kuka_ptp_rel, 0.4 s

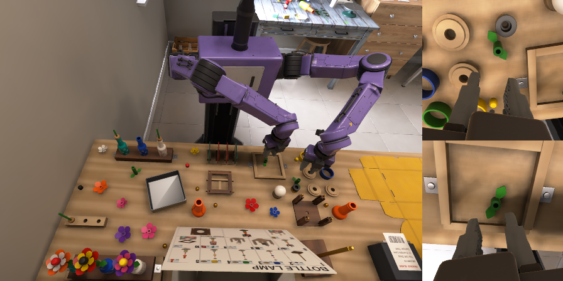R joints 121 -15 60 88 -33 -69 91, 371 141 66, 0 0 -100, 18 -98 0, 30. L joints 129 55 45 111 -48 -87 45, 471 266 103, 0 0 -100, -43 -90 0, 31. Torso joints 650. Base. Camera 831 -199 833, -57 9 -81, 7 100 5

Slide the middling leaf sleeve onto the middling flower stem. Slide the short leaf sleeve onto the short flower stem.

R: PTP_REL {A1 -2.36, A2 -0.87, A3 -2.55, A4 -0.72, A5 -2.20, A6 2.83, A7 -1.15}
L: PTP_REL {A1 -5.99, A2 -2.51, A3 0.87, A4 -2.87, A5 -4.02, A6 4.60, A7 -0.98}
